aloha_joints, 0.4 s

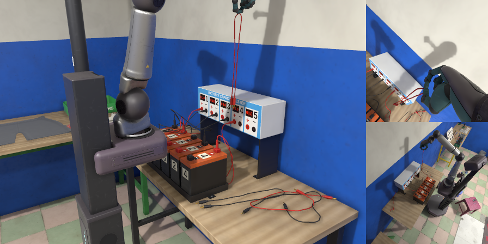R joints 68 17 82 61 -10 77 -6, 525 -12 1527, 2 7 -100, 97 23 4, 0, tips 19 38 107, 22 50 108, 7 46 62, -10 43 56, -22 42 51. Torso joints 829. Base. Camera -309 -933 1502, 49 81 -32, 85 -53 -2
[1.195, 0.291, 1.427, 1.067, -0.178, 1.341, -0.109, 0.00, 0.019, 0.038, 0.107, 0.022, 0.050, 0.108, 0.007, 0.046, 0.062, -0.010, 0.043, 0.056, -0.022, 0.042, 0.051, 0.829, 0.000, 0.000, 0.000]

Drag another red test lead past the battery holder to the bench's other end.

[0.858, 0.255, 1.348, 1.076, -0.272, 1.288, 0.111, 0.00, 0.018, 0.044, 0.103, 0.021, 0.043, 0.104, 0.007, 0.045, 0.063, -0.010, 0.043, 0.056, -0.021, 0.042, 0.051, 0.829, 0.000, 0.000, 0.000]
